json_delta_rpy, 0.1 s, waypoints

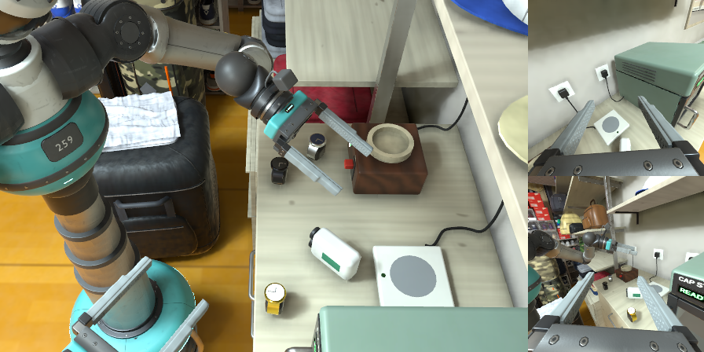R 414 -67 330, -13 99 -7, 97 11 -19, 80. L 463 255 310, 94 8 -34, 6 -100 -7, 80. Camera 684 -202 912, -40 47 -79, 76 65 0

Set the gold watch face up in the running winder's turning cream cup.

{"right": {"position": {"x": -0.5, "y": 0.3, "z": 0.3}}, "left": {"position": {"x": 1.2, "y": -12.9, "z": -17.3}, "rotation": {"roll": -1.0, "pitch": 2.3, "yaw": 2.8}}}
